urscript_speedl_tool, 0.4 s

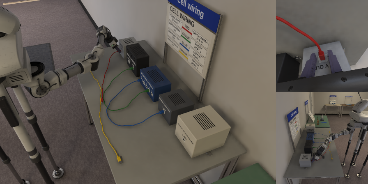R -157 942 1596, 48 85 21, -39 0 92, 30. Base. Camera 999, 0 66 76, 100 0 0

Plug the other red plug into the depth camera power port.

speedl(in_tool([0.001, -0.003, 0.002, 0.00, 0.00, 0.00]), a=5)
rq_move(186)
set_base([0.000, 0.000, 0.000])
